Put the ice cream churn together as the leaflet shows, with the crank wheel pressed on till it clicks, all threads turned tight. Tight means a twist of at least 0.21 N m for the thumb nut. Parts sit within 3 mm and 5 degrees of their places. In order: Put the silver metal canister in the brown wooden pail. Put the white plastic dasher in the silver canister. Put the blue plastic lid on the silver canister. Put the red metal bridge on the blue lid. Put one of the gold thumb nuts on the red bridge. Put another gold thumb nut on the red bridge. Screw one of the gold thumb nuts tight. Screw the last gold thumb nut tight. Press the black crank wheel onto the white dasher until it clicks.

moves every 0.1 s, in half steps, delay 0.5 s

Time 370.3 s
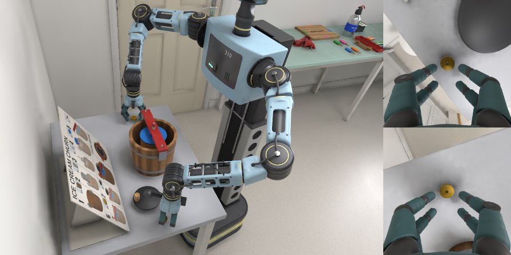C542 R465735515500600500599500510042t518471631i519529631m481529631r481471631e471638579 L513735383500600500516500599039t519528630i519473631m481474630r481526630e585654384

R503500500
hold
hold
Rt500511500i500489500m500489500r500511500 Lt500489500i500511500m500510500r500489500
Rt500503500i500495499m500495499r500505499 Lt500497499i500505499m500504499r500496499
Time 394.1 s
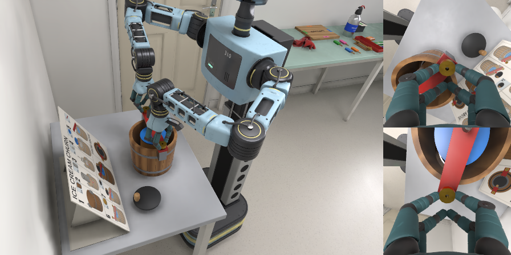C542 R480691484500600500415500447024t518480631i519520631m481506627r481493627e464620557 L498691433500600500439500421024t519520631i519480631m481494626r481507626e560638388

R510500498500556500500i499483493 L512500499
hold
Ri499484494 L504498502500506500500
hold
hold
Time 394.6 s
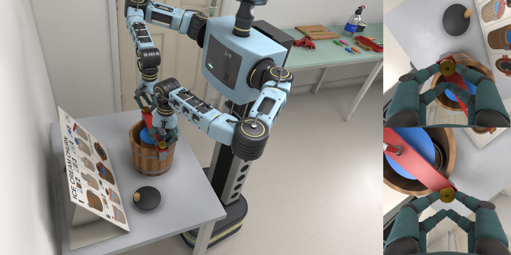C542 R485691484500600500414500551024t518480631i519520631m481506627r481493627e464619555 L503691435500600500402500517024t519520631i519480631m481494626r481507626e562636387

hold
R502498503500496500500t500505499i499492498m500499500r500501500 L501498502500494500500t500494499i499508498m500501500r500499500
R502498503500488500500t499500500i500499500m500499500r500499500 L501500502500486500500t500499500i500499500m500499500r500499500
R499498506500462500500t500498500i500502500m500502500r500498500 L498500504500464500500t500502500i500498500m500498500r500502500
R493500507500434500500t500496500i500504500m500504500r500496500e501498504 L493500505500440500500t500504500i500496500m500496500r500504500
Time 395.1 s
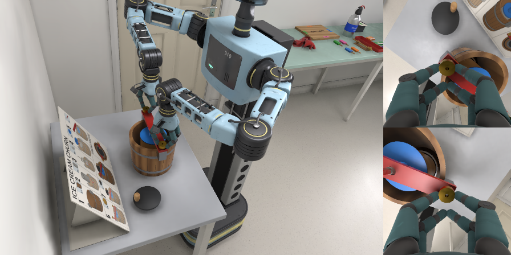C542 R486691483500600500429500570024t518480631i519520631m481506627r481493627e464619555 L504691435500600500409500542024t519520631i519480631m481494626r481507626e563635386

R487500506500400500500t500494500i500506500m500512502r500489502e500498510 L487500502500406500500t500506500i500494500m500489502r500511502
R482500505500374500500t500495500i500506500m500515503r500487503e500502510 L483498500500382500500t500506500i500496500m500486503r500513503
R478500503500356500500t500499500i500502500m500514503r500488503e500504507 L480498497500366500500t500502500i500498500m500487504r500513504
R478500501500350500500r500491502e501504504 L481498494500362500500m500491503
R479498495500348500500t500501500m500506501e500500497 L483500490500360500500m500494502r500506502
